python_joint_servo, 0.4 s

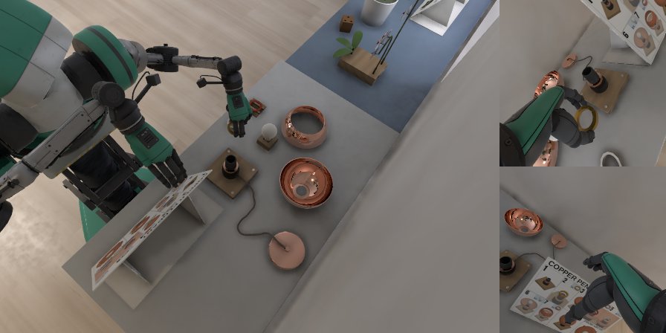R joints 125 14 -82 101 -98 97 -94, 424 75 363, 0 0 -100, 100 0 0, 96, tips 15 -12 123, 21 106 124, 4 106 125, -13 107 122, -28 104 102. L joints -11 44 38 122 73 -87 -27, 383 402 120, 0 1 -100, -86 51 0, 51, tips 15 -14 124, 24 -80 126, 6 -80 125, -10 -43 56, -22 -42 51. Torso joints 242. Base. Camera 790 -115 1100, -24 39 -89, 78 63 6
right.servo_j([2.183, 0.245, -1.434, 1.769, -1.705, 1.696, -1.637])
right.gripper.move(0.096)
right.move_thumb(0.015, -0.012, 0.123)
right.move_index(0.021, 0.106, 0.124)
right.move_middle(0.004, 0.106, 0.125)
right.move_ring(-0.013, 0.107, 0.122)
right.move_little(-0.028, 0.104, 0.102)
left.servo_j([-0.187, 0.772, 0.668, 2.121, 1.279, -1.523, -0.470])
left.gripper.move(0.051)
left.move_thumb(0.015, -0.014, 0.124)
left.move_index(0.024, -0.080, 0.126)
left.move_middle(0.006, -0.080, 0.125)
left.move_ring(-0.010, -0.043, 0.056)
left.move_little(-0.022, -0.042, 0.051)
torso.move(0.242)
base.move(0.000, 0.000, 0.000)

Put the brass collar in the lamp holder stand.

left.servo_j([0.056, 0.943, 0.386, 2.146, 1.266, -1.482, -0.198])
left.gripper.move(0.036)
left.move_thumb(0.015, -0.026, 0.123)
left.move_index(0.023, -0.075, 0.125)
left.move_middle(0.006, -0.074, 0.124)
left.move_ring(-0.010, -0.044, 0.055)
